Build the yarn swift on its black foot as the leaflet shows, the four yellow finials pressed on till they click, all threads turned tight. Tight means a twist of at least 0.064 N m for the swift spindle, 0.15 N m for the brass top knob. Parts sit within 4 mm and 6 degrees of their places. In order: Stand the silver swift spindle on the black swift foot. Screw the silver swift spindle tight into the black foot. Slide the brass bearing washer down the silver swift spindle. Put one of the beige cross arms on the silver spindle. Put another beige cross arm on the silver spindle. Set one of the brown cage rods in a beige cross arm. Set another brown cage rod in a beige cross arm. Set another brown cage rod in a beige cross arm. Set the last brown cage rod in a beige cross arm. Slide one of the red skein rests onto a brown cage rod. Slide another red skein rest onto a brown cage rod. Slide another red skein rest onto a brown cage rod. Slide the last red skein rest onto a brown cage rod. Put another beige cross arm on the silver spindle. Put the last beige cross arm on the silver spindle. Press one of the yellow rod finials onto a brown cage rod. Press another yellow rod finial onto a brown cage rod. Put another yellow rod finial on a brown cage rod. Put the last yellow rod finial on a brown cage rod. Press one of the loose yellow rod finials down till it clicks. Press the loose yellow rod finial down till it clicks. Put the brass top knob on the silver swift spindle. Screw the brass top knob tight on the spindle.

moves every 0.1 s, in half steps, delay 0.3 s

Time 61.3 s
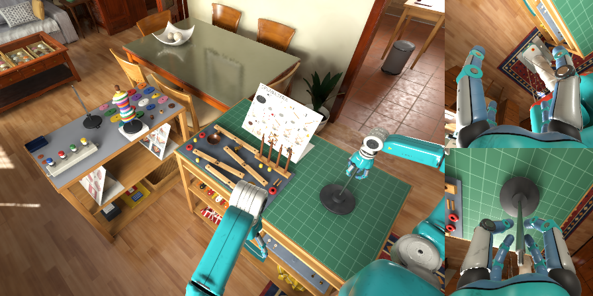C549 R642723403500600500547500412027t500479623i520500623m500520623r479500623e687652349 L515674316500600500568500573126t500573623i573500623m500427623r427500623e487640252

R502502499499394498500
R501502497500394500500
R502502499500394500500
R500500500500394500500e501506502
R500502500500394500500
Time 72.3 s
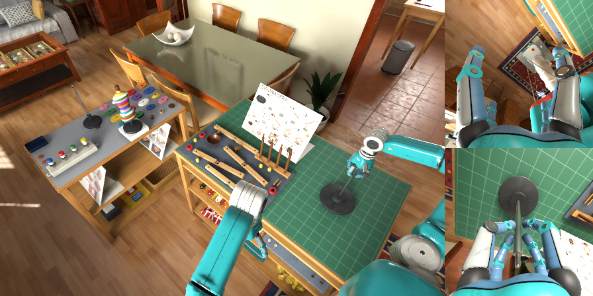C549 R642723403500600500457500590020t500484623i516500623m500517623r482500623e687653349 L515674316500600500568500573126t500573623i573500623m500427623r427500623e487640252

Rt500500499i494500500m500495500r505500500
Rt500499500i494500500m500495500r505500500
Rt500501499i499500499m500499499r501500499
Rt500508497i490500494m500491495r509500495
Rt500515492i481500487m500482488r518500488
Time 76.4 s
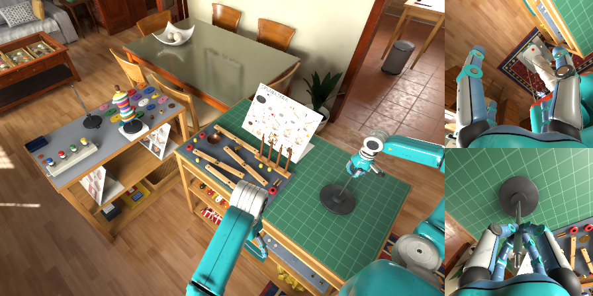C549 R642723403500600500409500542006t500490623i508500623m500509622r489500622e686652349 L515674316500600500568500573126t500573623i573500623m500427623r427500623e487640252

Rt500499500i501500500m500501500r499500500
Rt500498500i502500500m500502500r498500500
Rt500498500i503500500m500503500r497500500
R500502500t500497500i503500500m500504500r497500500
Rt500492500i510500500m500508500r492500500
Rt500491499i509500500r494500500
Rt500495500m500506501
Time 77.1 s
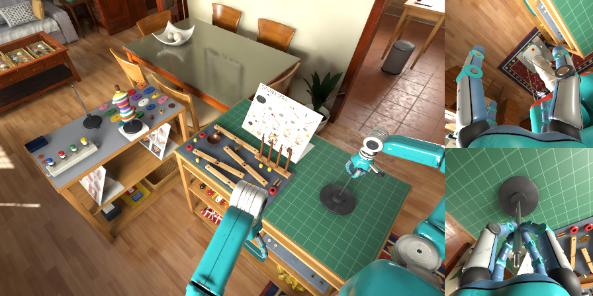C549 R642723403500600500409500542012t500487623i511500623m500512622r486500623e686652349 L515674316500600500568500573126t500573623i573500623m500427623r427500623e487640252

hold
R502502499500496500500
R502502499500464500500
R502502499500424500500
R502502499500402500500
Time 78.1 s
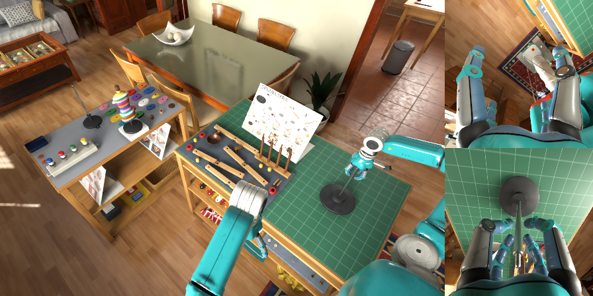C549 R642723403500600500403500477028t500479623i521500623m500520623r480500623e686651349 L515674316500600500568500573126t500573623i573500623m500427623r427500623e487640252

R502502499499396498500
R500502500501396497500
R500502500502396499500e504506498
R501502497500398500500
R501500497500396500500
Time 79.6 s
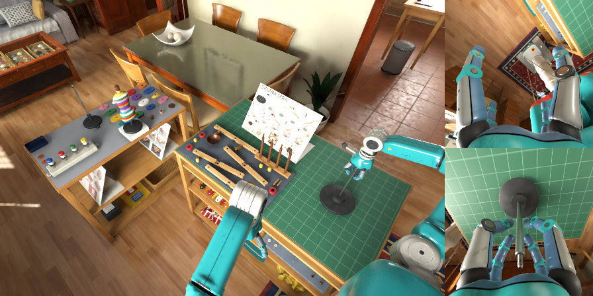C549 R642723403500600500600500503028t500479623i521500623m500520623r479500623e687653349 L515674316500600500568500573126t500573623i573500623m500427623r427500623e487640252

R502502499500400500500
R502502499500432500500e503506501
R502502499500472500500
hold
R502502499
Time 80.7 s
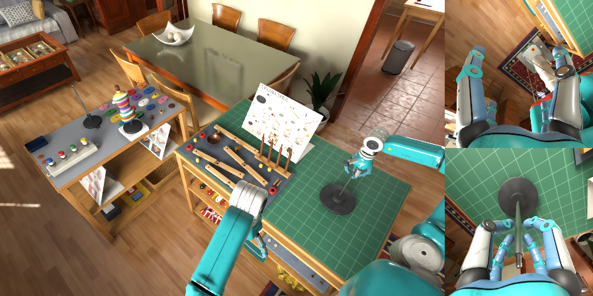C549 R642723403500600500543500590023t500481623i519500623m500518623r480500623e687653349 L515674316500600500568500573126t500573623i573500623m500427623r427500623e487640252

Rt500505500i495500500m500494500r504500501
Rt500505500i495500500m500498499r504500500
Rt500500499i495500500m500499499r505500500
Ri494500499r501500499
Rt500507497i492500496m500490495r508500496
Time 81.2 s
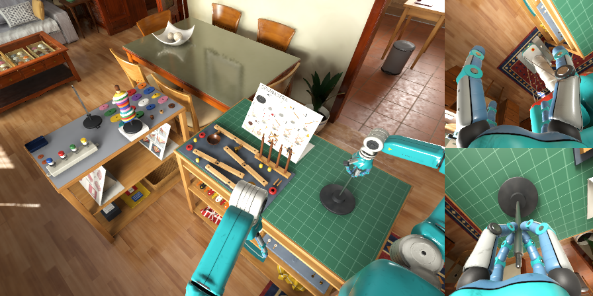C549 R642723403500600500543500590009t500489624i511500623m500511624r486500624e687653349 L515674316500600500568500573126t500573623i573500623m500427623r427500623e487640252

Rt500514493i484500489m500480489r517500490
R501502497500504500500t500516492i480500486m500477486r522500487
R501502497500536500500t500514492i483500488m500480488r519500488
R502502499500578500500i484500489
R502502499500600500500
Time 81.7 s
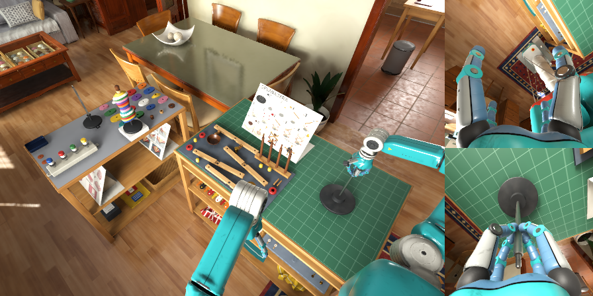C549 R642723403500600500543500590007t500490623i508500623m500510623r488500623e687653349 L515674316500600500568500573126t500573623i573500623m500427623r427500623e487640252

R501502497501604502500t500514492i482500488m500479487r520500488
R501502497501606502500t500515491i481500487m500478486r521500487
R501502497499606503500t500516490i479500485m500476484r523500485e502504499
R500502496499606503500t500518489i477500483m500473482r525500483
R498502496500606500500
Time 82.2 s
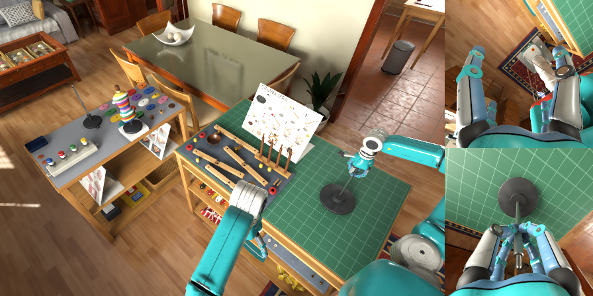C549 R642723403500600500590499543006t500491623i508500623m500510623r488500623e687652349 L515674316500600500568500573126t500573623i573500623m500427623r427500623e487640252

R498502496500606500500
R498502496501604502500
R498502496499606503500
R495502496499606503500e502504499
R496502497501606502500
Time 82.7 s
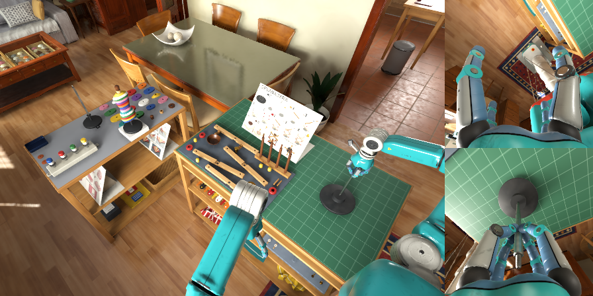C549 R642723404501600500579500439006t500491623i508500622m500510623r489500623e687652349 L515674316500600500568500573126t500573623i573500623m500427623r427500623e487640252

R496502497501604502500
R495502498501604502500
R495502498499606503500
R495502498499590503500
R496502500500570500500
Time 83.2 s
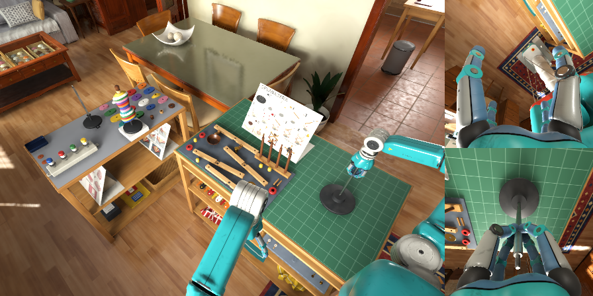C549 R643723403500600500502500400005t500491623i508500623m500510623r489500623e687652349 L515674316500600500568500573126t500573623i573500623m500427623r427500623e487640252

R494502501500558500500
R494502501501556502500
R495502503501556502500i478500484m499475482e503506501
R496502502501556502500
R496502502501538502500t500519488m499476483
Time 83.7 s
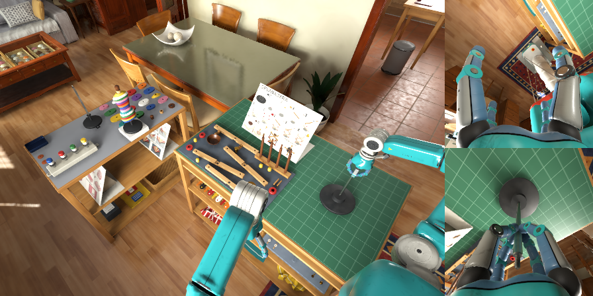C549 R643723403501600500432500427005t500491623i508500622m500509623r488500623e686651349 L515674316500600500568500573126t500573623i573500623m500427623r427500623e487640252

hold
R497502504500504500500
Ri478500485m499476483
R500502500500500500500m499476483
Rm499476483
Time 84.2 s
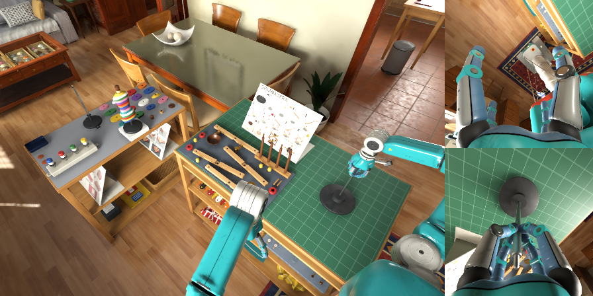C549 R642724403500600500410500457005t500490624i507500622m500509623r488500623e687652349 L515674316500600500568500573126t500573623i573500623m500427623r427500623e487640252

Ri479499485m498476483r526499482
Rt499519487i479499485m498477483r526499482
R500502500500500500500i479499485m498477483r526499482
Ri479499485m498477483r526499482
Ri479499485m498477484r526499482
Ri479499485m498477484r526499482
Rt499520487i479499486m498477484r526499482
Rt500511494i488499493m499486492r516499491
Rt500501499i499500499m500499499r502500499
Rt500499500i501500500m500501500r499500500
Rt500498500i502500500m500503500r498500500
Rt500497500i503500500m500503500r497500500
Rt500493500i507500500m500508500r493500500
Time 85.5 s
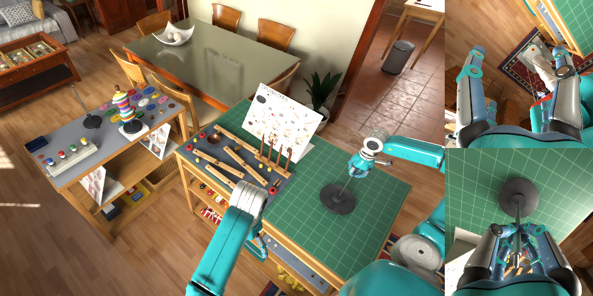C549 R642723402501600500410500456007t500489624i508500622m500509623r487500623e687652349 L515674316500600500568500573126t500573623i573500623m500427623r427500623e487640252

Rt500486499i518500500m500515500r486500500
Rt500480499i523500500m500522500r479500500
Rt500480499i523500501m500522500r479500500
Rr487500500
hold
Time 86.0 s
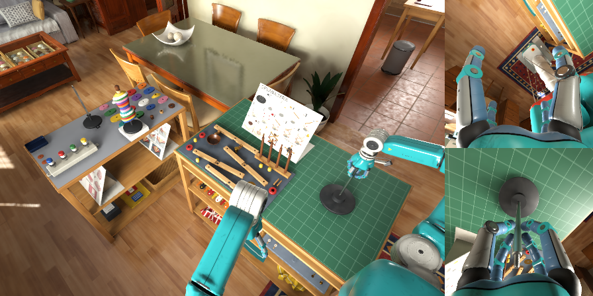C549 R642724403501600500410500457024t500480624i516500622m500517623r480500623e687652349 L515674316500600500568500573126t500573623i573500623m500427623r427500623e487640252

Rt500498500i504500500
hold
Rm500501500
R502490499
R498466501501502502500
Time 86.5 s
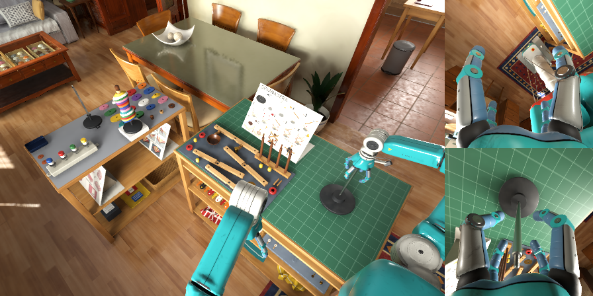C549 R642724403501600500410500457065t500460623i539500623m500539623r461500624e687652349 L515674316500600500568500573126t500573623i573500623m500427623r427500623e487640252

R497438504
R500416500
R487422500500496500500
R455452501500486500500
R437480503500482500500
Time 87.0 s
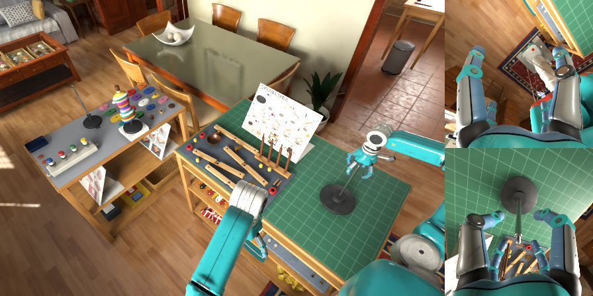C549 R642714403500600500410500457066t500460623i540500623m500539623r461500623e687652348 L515674316500600500568500573126t500573623i573500623m500427623r427500623e487640252

R439500504500484500500
R461508502500488500500
R484506499
hold
R502502499500500500500
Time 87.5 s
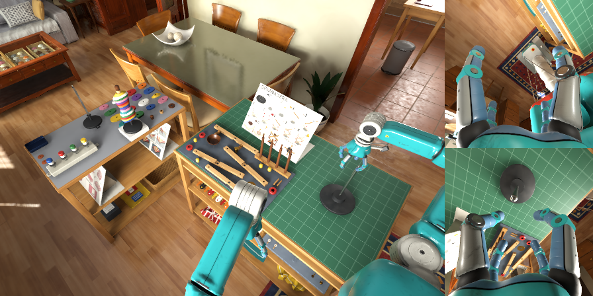C549 R629705404500600500415500447066t500460623i540500623m500540623r461500623e683651353 L515674317500600500568500573126t500573623i573500623m500427623r427500623e487640252

hold
R500502500 B504500500
B515500499
B530500498
B541500497
B543500496
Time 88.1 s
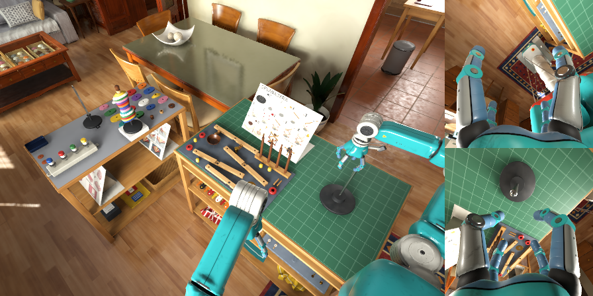C549 R628705404500600500416500445066t500460623i540500623m500540623r461500623e681651355 L515674317500600501568500573126t500573623i573500623m500427623r427500623e487640252

B537500496
B524500497
hold
hold
hold
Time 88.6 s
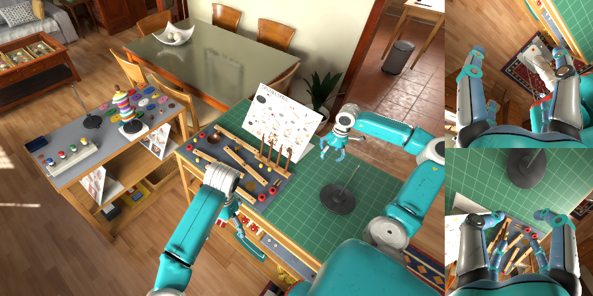C549 R613705419500600500416500446066t500460623i540500623m500540623r461500623e666651368 L499674332501600500569500573126t500573623i573500623m500427623r427500623e471640268

hold
hold
hold
hold
R482514500500494500500
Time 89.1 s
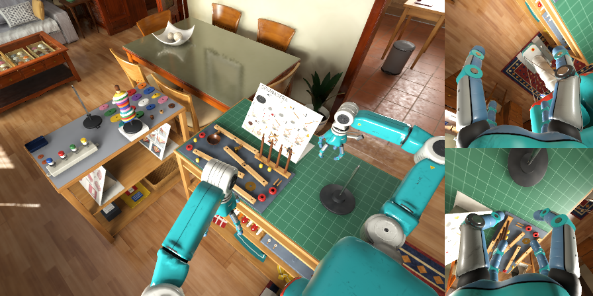C549 R613705419500600500416500446066t500460623i540500623m500540623r461500623e666651369 L499674332500600500569500573126t500573623i573500623m500427623r427500623e471640268

R459530503500486500500
R439546504500478500500
R426556504500474500500
R414564504500470500500
R406568506500468500500
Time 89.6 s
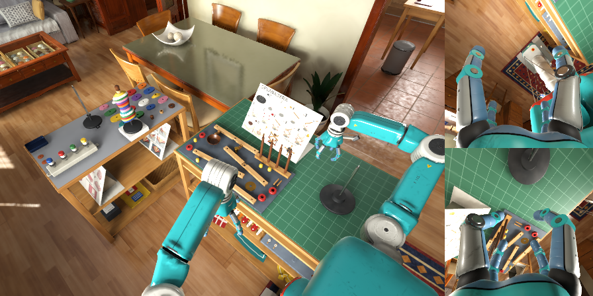C549 R609708419500600500418500442066t500460623i540500623m500540623r461500623e663652371 L499674332500600500569500573126t500573623i573500623m500427623r427500623e471640268

R404570506500466500500
R404570506501466502500
R405570504503466501500
R403570505503466501500e411532537
R404570506501466502500
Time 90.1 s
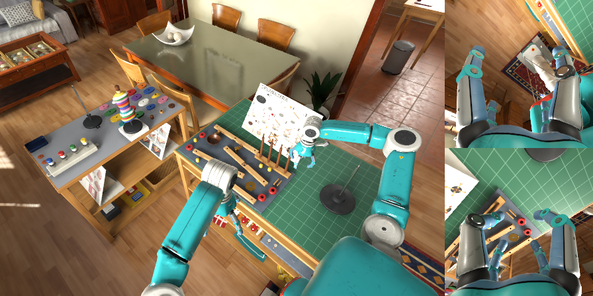C549 R585725420501600499438500421066t500460623i540500623m500540623r461500623e646657385 L499674332500600500569500573126t500573623i573500623m500427623r427500623e471640268

R404568506501466502500
R406570506500468500500
R406570506502468499500
R410568504503468501500
R421564504501472502500
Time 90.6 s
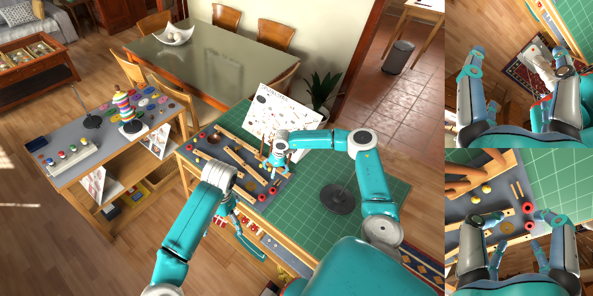C549 R556746422500600500470500405066t500460623i540500623m500540623r461500623e616671395 L499674332500600500569500573126t500573623i573500623m500427623r427500623e471640268

R449558501500482500500
R475550499503492501500
R493530499503496501500
R500510500
hold
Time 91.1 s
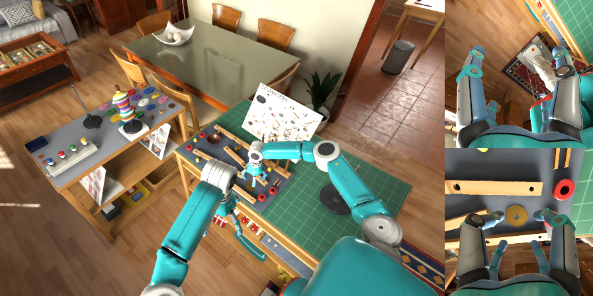C549 R537762423500600499492499400066t500460623i540500623m500540623r461500623e597682393 L499674332500600500569500573126t500573623i573500623m500427623r427500623e471640268

hold
hold
R501514497
R499530498498502501500
R498536496
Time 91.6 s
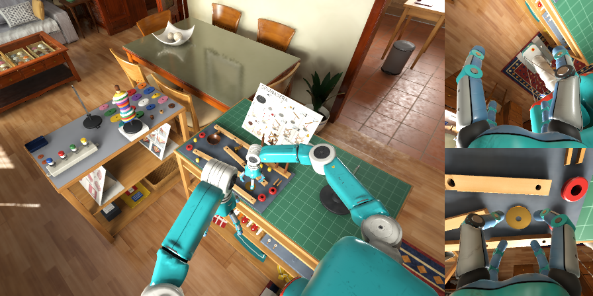C549 R535766423500600500494500400066t500460623i540500623m500540623r461500623e595685392 L499674332500600500569500573126t500573623i573500623m500427623r427500623e471640268

R498530496
R499528498
R502526499
R502520499
R499514498
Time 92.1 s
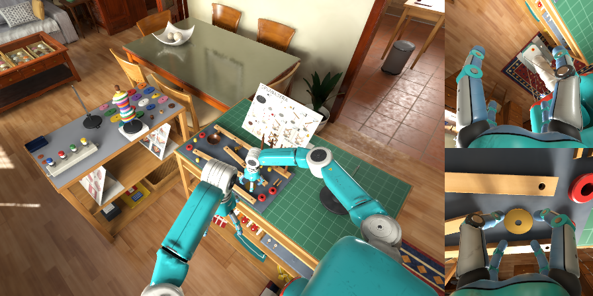C549 R535772423500600499493499400066t500460623i540500623m500540623r461500623e593689391 L499674332500600500569500573126t500573623i573500623m500427623r427500623e471640268

R502510499
R503508501
R503506501
hold
hold
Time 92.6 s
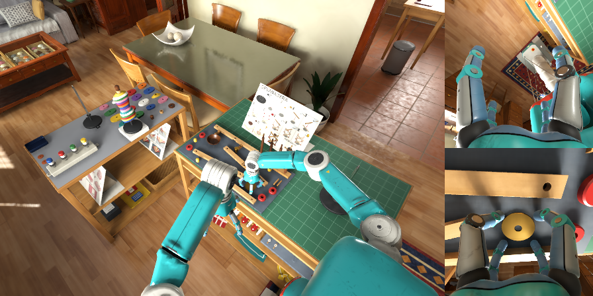C549 R535777423500600500493500400066t500460623i540500623m500540623r461500623e592692390 L499674332500600500569500573126t500573623i573500623m500427623r427500623e471640268

hold
R502506499
hold
Rr499500499
hold
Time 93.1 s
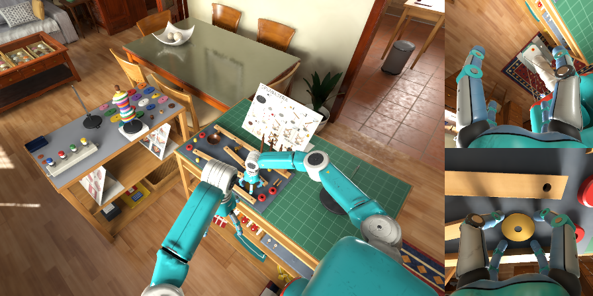C549 R535777423500600499493499400066t500460623i539500623m500540623r461500623e591692390 L499674332500600500569500573126t500573623i573500623m500427623r427500623e471640268

Ri501500500r499500500
hold
hold
Rr501500500
R502508499
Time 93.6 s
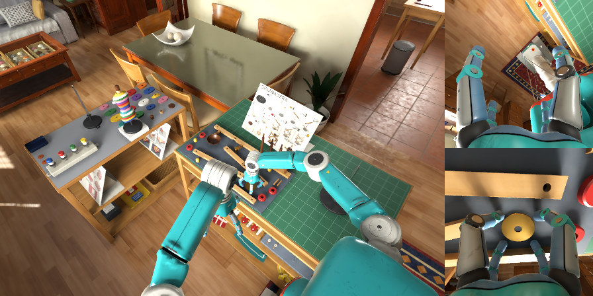C549 R535777423500600500493500400066t500460623i539500623m500540623r460500623e591692390 L499674332500600500569500573126t500573623i573500623m500427623r427500623e471640268

Ri501500501
hold
hold
hold
Rt500505500i495500500m500495500r505500500
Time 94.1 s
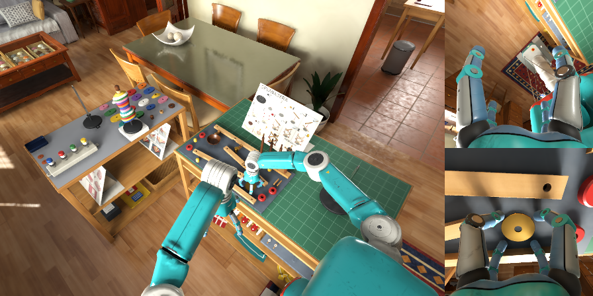C549 R535777423500600499493499400066t500460623i540500623m500540623r460500623e591692390 L499674332500600500569500573126t500573623i573500623m500427623r427500623e471640268

hold
Rt500505500r505500500
Rt500505500m500495500r505500500
Rt500505500i495500500m500495500r505500500
Rt500505500i499500500m500499500r505500500
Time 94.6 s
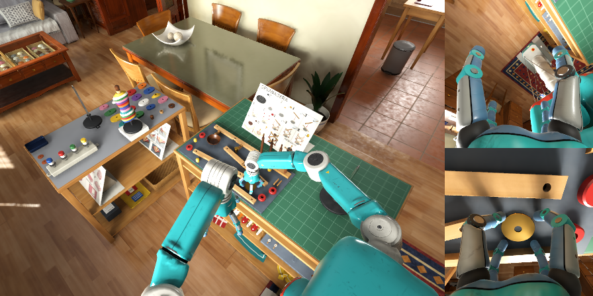C549 R535777423500600499493500400062t500464623i539500623m500539623r463500623e591692390 L499674332500600500569500573126t500573623i573500623m500427623r427500623e471640268

Rt500499500i499500500r505500500
R502508499t500498500i499500500r505500500
Rr505500500
Rt500504499i495500499m500495499r505500498
Rt500508498i490500498m500491498r509500497
